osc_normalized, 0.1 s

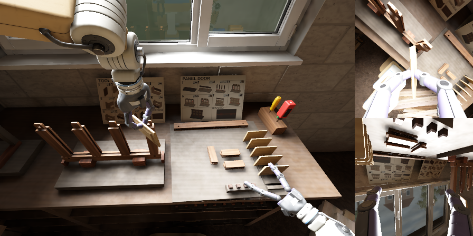R 344 -331 180, 84 52 -17, -52 85 4, 126, tips 0 -75 147, 0 74 147. L 413 106 412, 12 0 -99, 74 -67 9, 1, tips 0 7 145, 0 -10 146. Base. Head 0 46. Camera 95 -3 763, 70 0 -72, 0 -100 0

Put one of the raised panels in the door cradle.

[-0.025, 0.144, 0.068, 0.031, -0.070, 0.132, -1.00, 0.000, 0.000, 0.000, 0.000, 0.000, 0.000, -0.077, -0.083, -0.031, -0.016, -0.024, -0.215, 1.00, 0.000, 0.000, 0.000, 0.000, 0.000, 0.000, 0.000, 0.000, 0.000, 0.000, 0.000]
